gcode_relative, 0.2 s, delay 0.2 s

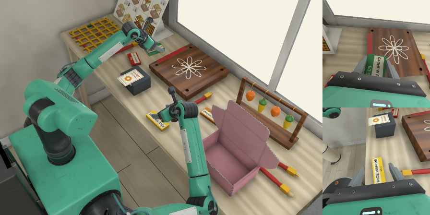R 536 164 841, -4 74 -67, 100 6 0, 74. L 764 487 898, 70 -11 -70, -16 -99 -1, 54. Base. Camera -14 -568 1894, 40 53 -75, 80 -60 0

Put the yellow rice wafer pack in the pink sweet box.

T1 G91 G1 X-1.5 Y15.4 Z-16.5
T2 G91 G1 X0.0 Y0.0 Z0.0 A0.0 B0.0 C0.0 S44.6
